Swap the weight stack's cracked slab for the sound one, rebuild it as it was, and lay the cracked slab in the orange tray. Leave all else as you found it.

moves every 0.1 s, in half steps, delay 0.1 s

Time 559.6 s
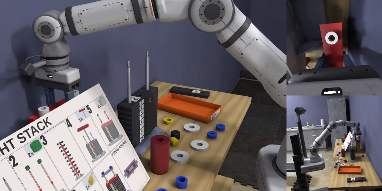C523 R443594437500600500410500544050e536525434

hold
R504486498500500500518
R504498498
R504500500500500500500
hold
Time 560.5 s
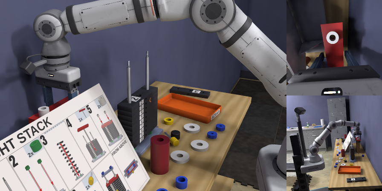C523 R444592437500600500410500544068e536524434

R503408505
R517396516
R541408533
R571432547
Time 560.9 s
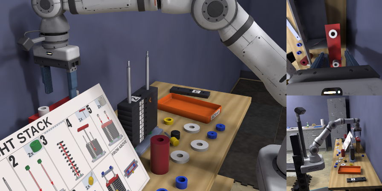C523 R446575440500600500410500544068e540521436

R594456551
R606478549500502500500
R610490549
R610498552
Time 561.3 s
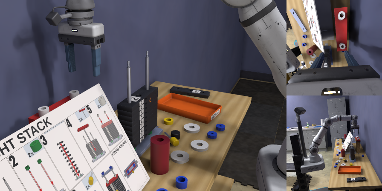C523 R464567450499600500411500545068e559506438

R607502555
R599508566
R589512578
R571526585
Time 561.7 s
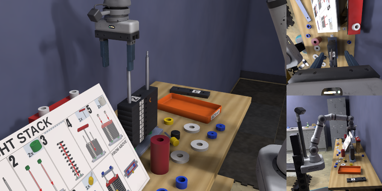C523 R485568462499600500411499545068e576499440

R552540584
R532562562
R516580535
R505592511502500499500
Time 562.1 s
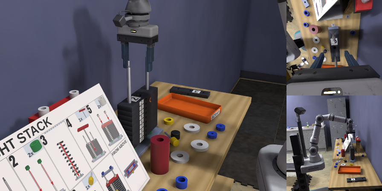C523 R494578476499600499411500545068e578498444

R501594502
R500580500
R500562500
R499536498
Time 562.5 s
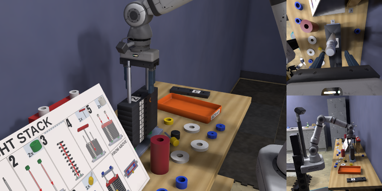C523 R494594477500600500411500545068e575500445

R502516499
hold
R500498500
hold
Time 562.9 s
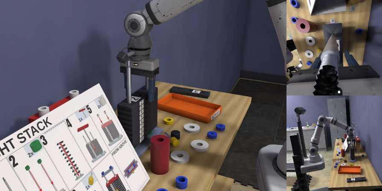C523 R495598477500600500411500545068e573501446

R500500500500500500460
R500500500500500500460
R500500500500500500460
R500500500500500500460
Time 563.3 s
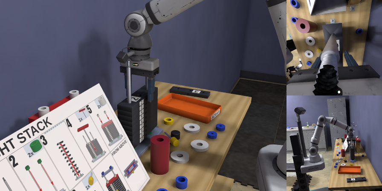C523 R494598477500600500411500545056e573501446

R502500499500500500460
R504500498500500500490
R502496499500500500490
R500480500500500500490
R498456501
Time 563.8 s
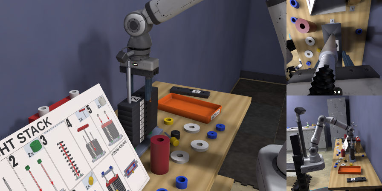C523 R494598477500600500411500545050e573501446

R498418501500500500500
R500392500
R500374500
R500372500
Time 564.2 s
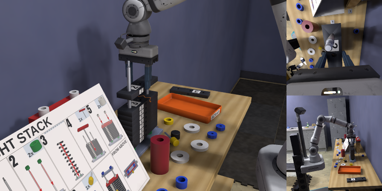C523 R494583477500600500411500545050e578499444

R500374500
R502382504
R503398519498492501500
R503420541498484501500
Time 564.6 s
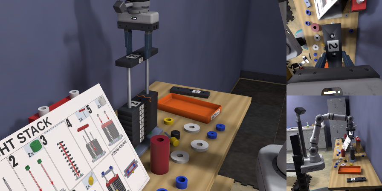C523 R494560477500600500410500545050e580498443

R507454571498472501500
R509484592498466501500
R513504604496462502500
R512512606498460501500
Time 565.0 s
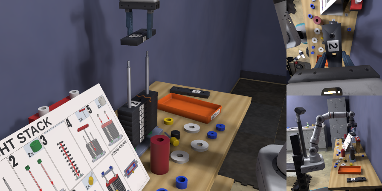C523 R495552492500600498403500526050e577500450

R512518602498460501500
R509526597497460499500
R506546587499460498500
R503566572500458500500
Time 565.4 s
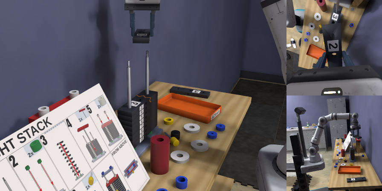C523 R497558512500600496400500498050e571505460

R501588554503460501500
R499600538503460501500
R497610529503460501500
R496612522503460501500
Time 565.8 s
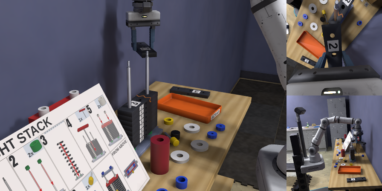C523 R497577523501600497405500470050e567509466

R498612521503462501500
R498612519503462501500
R498614519502464499500
R497614517500468500500
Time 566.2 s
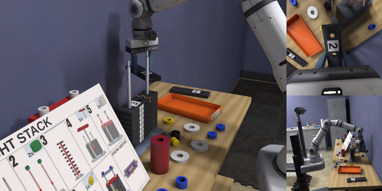C523 R496601528500600499416500445050e562514472

R496612513501474502500
R497610508501482502500
R499602503501490502500
R502592499500496500500
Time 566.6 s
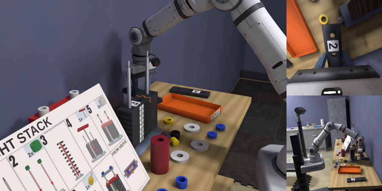C523 R495624531500600500427500432050e556522478

R501568497
R501544497
R501518497
hold
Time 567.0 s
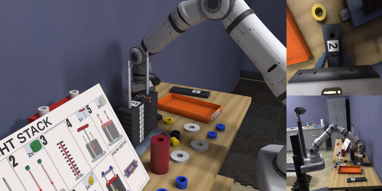C523 R495638531500600500427500431050e553526481

R502496499
hold
R500494500
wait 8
R502498499500500500518
hold
hold
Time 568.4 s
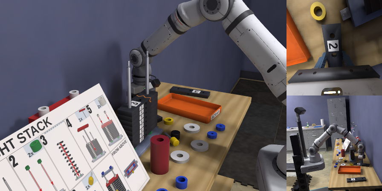C523 R495638531500600500427500431050e553526481

hold
hold
R500502500
R500494500
R500474500
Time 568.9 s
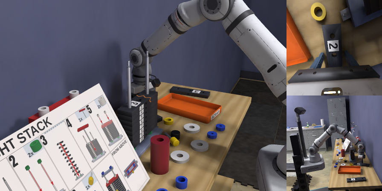C523 R495638531500600500427500431068e553526481

R502446499
R504414495500504500500
R507392487499510498500
R512384476498522496500
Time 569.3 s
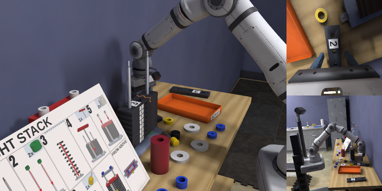C523 R496626530500600500426500433068e558520476

R518388464498532496500
R521394458498538496500
R520402452498540496500
R516414447496542497500
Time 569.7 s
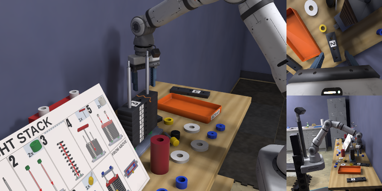C523 R499604523502600499413501450068e566510467

R511426443496542497500
R507436436499540498500
R502446429501540497500
R498450427502540499500
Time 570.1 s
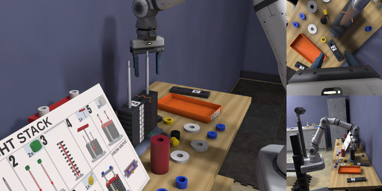C523 R501589511503600497403502477068e572504458

R498454425502542499500
R498454425502542499500
R493456425501542497500
R488460428501540497500
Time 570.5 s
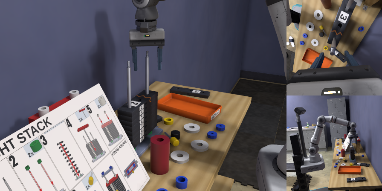C523 R501580496503600498400503506068e577500450

R482462430502540499500
R477468433502540499500
R472482440499538498500
R475516455499530498500
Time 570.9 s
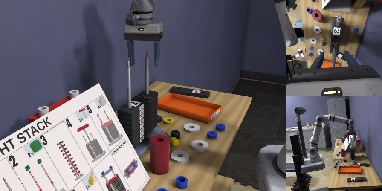C523 R497573482504600499406504533068e578499445

R480548470500522500500
R492576484
R497592495
R500598500
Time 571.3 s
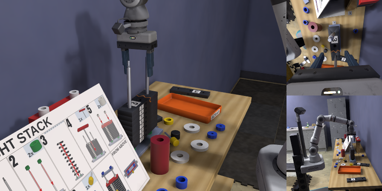C523 R494584477504600498411504545068e574500445

R501590502
R500572500
R502550499
R502526499
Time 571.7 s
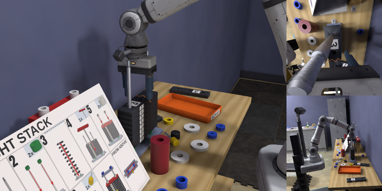C523 R494600477504600498411505545068e569502447

hold
hold
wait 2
R498498501
R496500502
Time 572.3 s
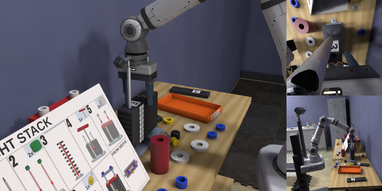C523 R494602477504600498411504545068e569502447

hold
hold
hold
R500498500500500500460
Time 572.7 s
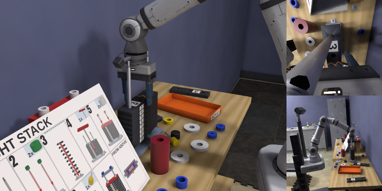C523 R493602477504600498411504545068e569503447

R500500500500500500460
R500500500500500500460
R500500500500500500460
R498500501500500500490
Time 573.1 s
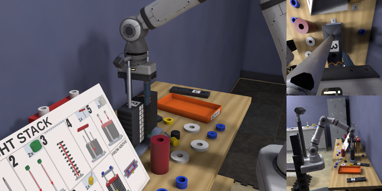C523 R494602477504600498411504545050e569503447

R498500501500500500490
R498496501500500500490
R500482500
R502462499
R502430499
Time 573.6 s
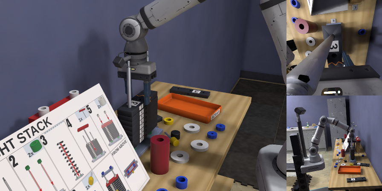C523 R494600477505600498411505545050e570502447

R502402499501500502500
R502390499502500504500
R501390497503500505500
R501394497503500505500
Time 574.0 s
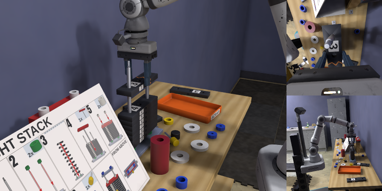C523 R494584477503600498411503545050e575500445

R500394500503500505500
R500394500
R504398503501498502500
R512410510500492500500
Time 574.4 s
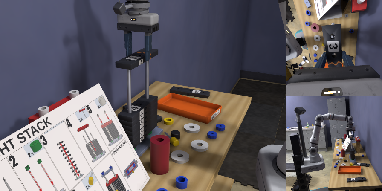C523 R494561476500600500410500544050e581498443

R520430521500484500500
R533462535500474500500
R542490542500466500500
R547508548500462500500
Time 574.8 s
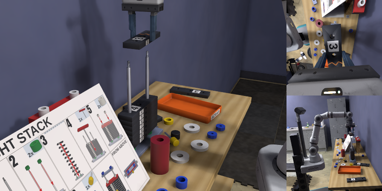C523 R498553481500600500405500532050e583497443

R547512548500462500500
R547516548500462500500
R544518547500462500500
R542524546500462500500
